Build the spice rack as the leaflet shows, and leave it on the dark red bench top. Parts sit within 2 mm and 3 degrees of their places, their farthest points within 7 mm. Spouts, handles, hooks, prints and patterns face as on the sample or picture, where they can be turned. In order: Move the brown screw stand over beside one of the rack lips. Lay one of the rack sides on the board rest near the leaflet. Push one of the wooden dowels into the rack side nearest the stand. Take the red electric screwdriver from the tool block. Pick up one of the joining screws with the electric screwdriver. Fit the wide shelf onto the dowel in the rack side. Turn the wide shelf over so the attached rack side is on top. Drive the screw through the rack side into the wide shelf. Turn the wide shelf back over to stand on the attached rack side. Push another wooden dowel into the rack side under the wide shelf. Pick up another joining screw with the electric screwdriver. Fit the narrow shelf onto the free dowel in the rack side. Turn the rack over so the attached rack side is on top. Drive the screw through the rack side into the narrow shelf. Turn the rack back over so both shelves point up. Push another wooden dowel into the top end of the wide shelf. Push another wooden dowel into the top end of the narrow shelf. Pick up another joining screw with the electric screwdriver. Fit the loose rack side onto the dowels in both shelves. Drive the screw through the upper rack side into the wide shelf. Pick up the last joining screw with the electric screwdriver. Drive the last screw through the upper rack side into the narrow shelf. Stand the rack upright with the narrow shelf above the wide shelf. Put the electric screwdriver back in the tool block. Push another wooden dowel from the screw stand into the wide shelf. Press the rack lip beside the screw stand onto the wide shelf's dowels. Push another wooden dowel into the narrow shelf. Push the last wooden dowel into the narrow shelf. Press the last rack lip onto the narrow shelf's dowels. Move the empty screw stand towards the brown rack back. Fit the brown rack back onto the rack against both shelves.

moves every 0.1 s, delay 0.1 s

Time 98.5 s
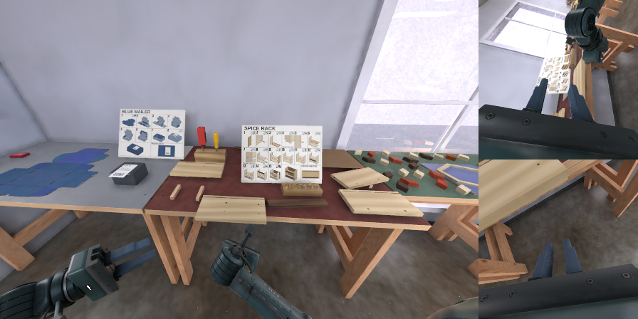C530 R508641336529571564591501458019e553620261 L447596307586500551501600500036e365549229 E489529

R500480500e500479500 L500480500e500480500
R500481500e500479500 L500480500e500479501
R500481500e500479500 L500481500e500480501
R500480500e500479500 L500480500e500480501
R500478500e500479500 L500478500e500479499
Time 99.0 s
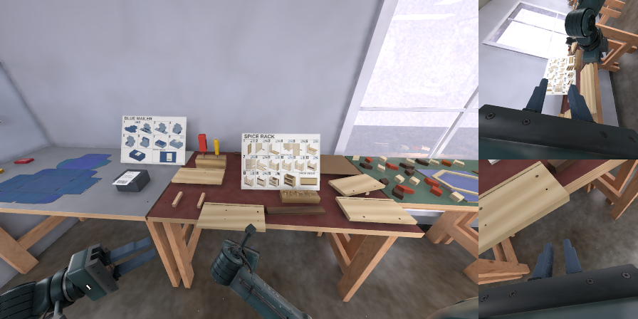C530 R508641336529571564591501458019e553621261 L447596307586500551501600500036e365551230 E489529

R500478500e500479500 L500478500e500479500
R500479500e500479500 L500480500e500479500
R500479500e500479500 L500480500e500479501
R500480500e500479500 L500479500e500479500
R500481500e500479500 L500480500e500479501
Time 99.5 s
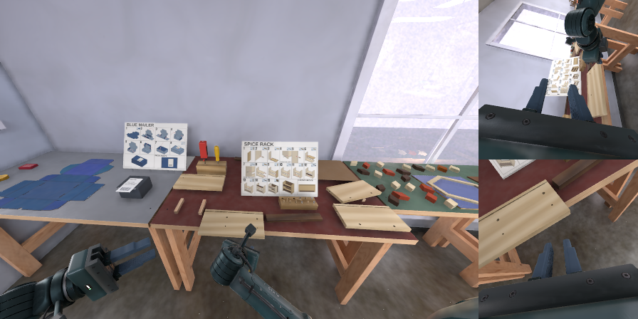C530 R508641336529571564591501458019e553620261 L447596307586500551500600500036e365550230 E489529

R500484500e501479499 L500484500e500480503
R500490500e501485498 L500490500e501486504
hold
hold
hold
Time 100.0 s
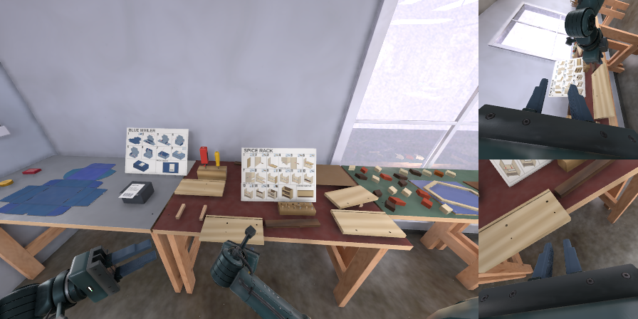C530 R508643336529571564591501458019e553621261 L446598307586500551500600500036e365551231 E489529

hold
hold
B504499497
B514498488
B527495476
B540492465
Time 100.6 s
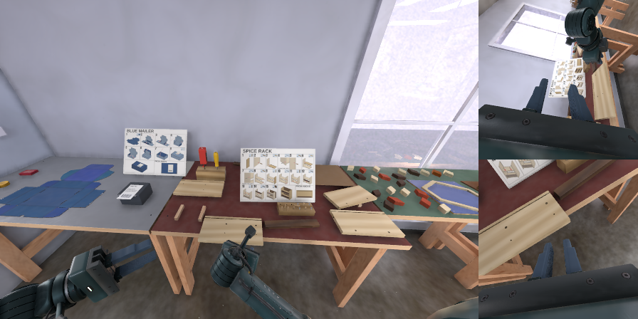C529 R508643336529571564591501458019e554621263 L446597307586499551501600500036e365551235 E489529

B550489456
B557488450
B560487446
B560487446
B557487449
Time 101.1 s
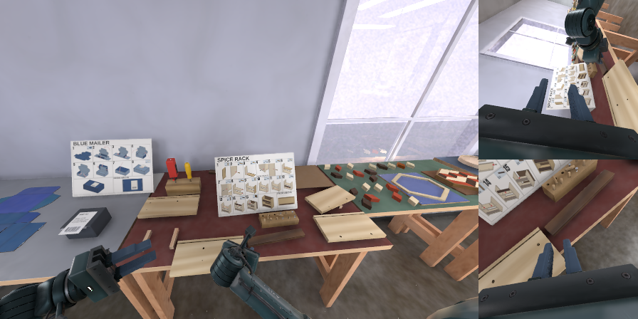C530 R508643336529571564591501458019e555621263 L447598307586499551501600500036e366551237 E489529

B551489455
B541491463
B530494473
B516497485
hold
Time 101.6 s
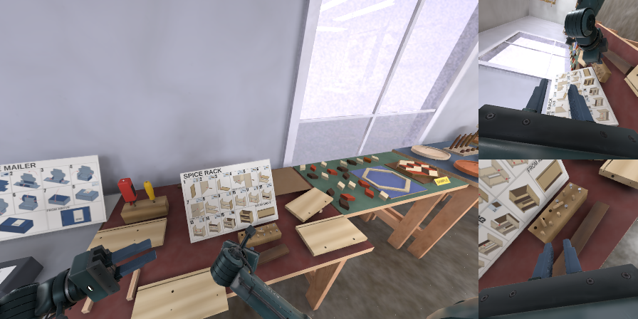C530 R508643336529572564591501458019e553621260 L447598307586500551501600500036e365551230 E489529

B500500500
B501500500
B503499498
B504499496
B506499495
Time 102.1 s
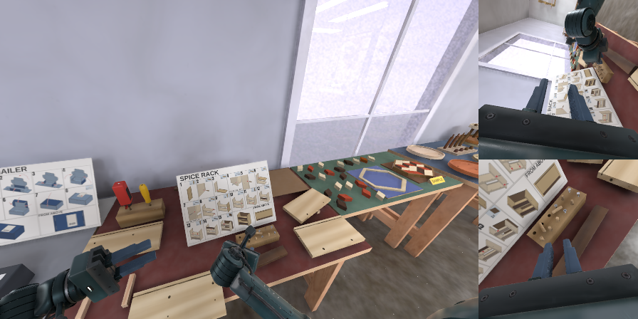C530 R508643336529571564591501458019e553621261 L447598307586500551501600500036e365551231 E489529

B507499495
B507499494
B507499493
B508499493
B509498493
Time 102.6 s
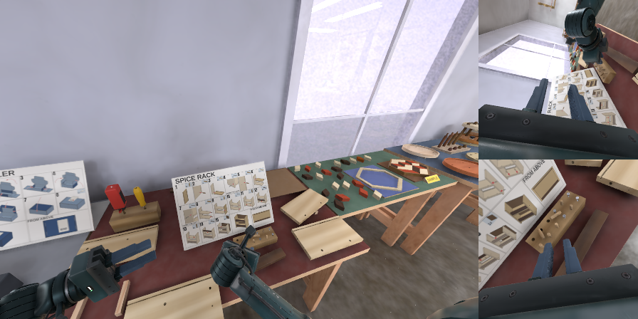C530 R508643336529571564591501458019e553621261 L447598307586500551501600500036e365551232 E489529

B509498492
B510498491
B510498491
B510498491
B511498491
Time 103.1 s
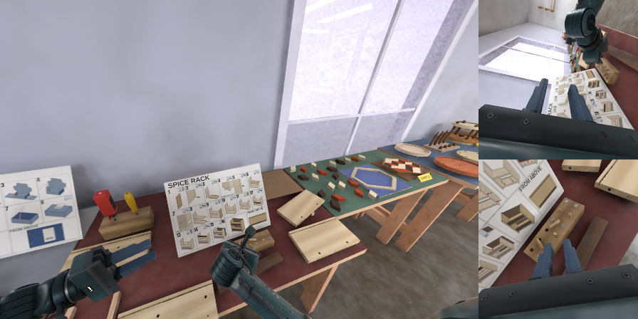C530 R508643336529571564591501458019e553621261 L447598307586500551501600500036e365551231 E489529

B511498490
B511498490
B510499491
B510499491
R500500500 B510498491
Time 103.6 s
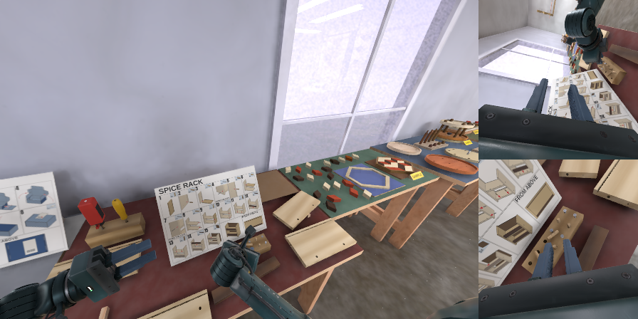C530 R508643336529571564591501458019e553621261 L446598307586500551501600500036e365551231 E489529

B509498492
B509498493
B508499493
B508499493
B507499494
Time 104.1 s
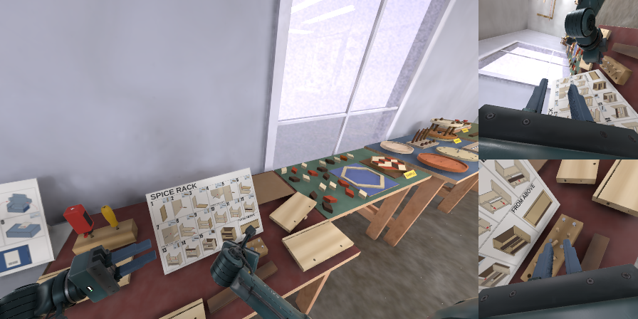C530 R508643336529571564591501458019e554621261 L447598307586500551501600500036e365551231 E489529

B506499495
B505499496
B504499496
B503499497
hold
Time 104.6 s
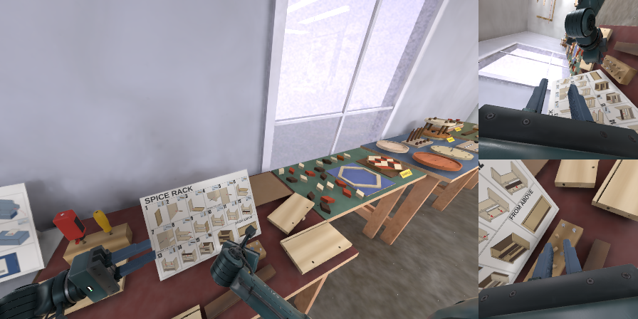C530 R508643336529571564591501458019e554621261 L447598307586500551501600500036e365551231 E489529

B501500499
hold
hold
B501500499
B503499498
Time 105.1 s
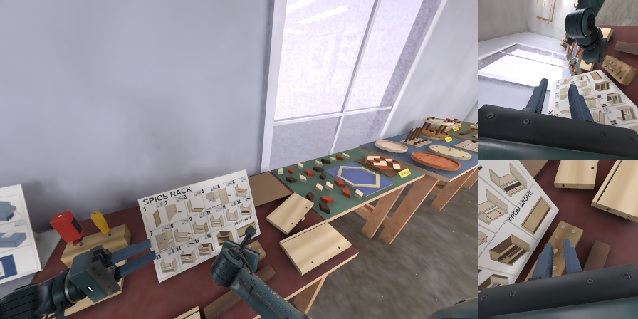C530 R508643336529571564591501458019e553621261 L447598307586500551501600500036e365551230 E489529

B504499497
B504499497
B504500496
B504500496
B504499496
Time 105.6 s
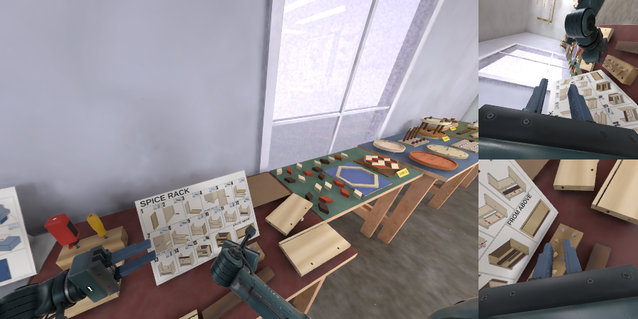C530 R508643336529571564591501458019e553621261 L446598307586500551501600500036e365551231 E489529

B505499496
B505499495
B505499495
B505499496
B505499496
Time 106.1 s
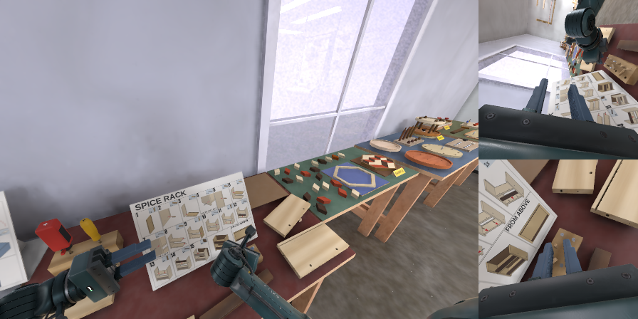C530 R508643336529571564591501458019e554621261 L447598307586500551501600500036e365551231 E489529

B504499496
B504499496
B503500497
B503500498
hold
